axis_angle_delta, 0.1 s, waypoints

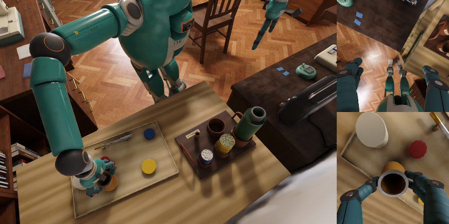R 306 -716 77, 1 0 -100, -25 97 0, 50, tips 0 -34 146, 12 32 147, -12 34 147. L 490 81 292, 0 -1 -100, 0 -100 1, 126, tips 0 75 145, 12 -74 147, -12 -74 147. Base. Camera 588 -661 742, -35 41 -84, 79 61 -3

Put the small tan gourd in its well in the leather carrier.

right position: 0.0 0.0 2.6; gripper: 3.3; thumb: 0.0 1.4 -0.4; index: 0.0 -1.0 -0.2; middle: 0.0 -1.2 -0.2
left position: 0.1 -0.1 0.1; rotation: 0.93 -0.30 -0.20 0.3
base: 0.0 0.0 0.0
